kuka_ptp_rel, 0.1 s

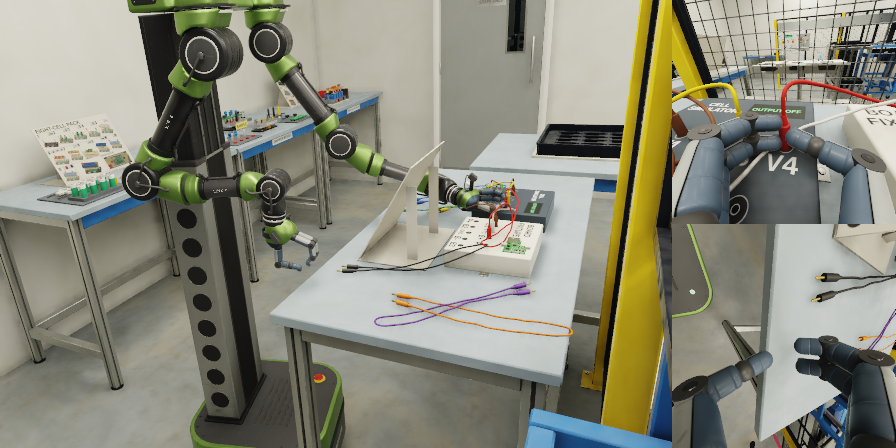R joints -1 -43 135 0 -99 2, 255 -219 896, 54 0 -84, 84 -1 54, 21, tips 0 -20 130, 12 18 131, -12 18 130. L joints 5 26 42 97 -48 -23, 796 181 935, 99 -6 -10, -7 -99 -13, 2, tips 0 10 126, 12 -10 130, -12 -9 131. Torso joints 704. Base. Camera 629 -1438 1505, -21 91 -36, 98 20 -7

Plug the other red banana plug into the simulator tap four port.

R: PTP_REL {A1 0.04, A2 -0.07, A3 0.03, A4 0.00, A5 0.06, A6 -0.04}
L: PTP_REL {A1 0.00, A2 -0.66, A3 1.88, A4 -1.06, A5 0.14, A6 1.59}
L: GRIP(0.0)
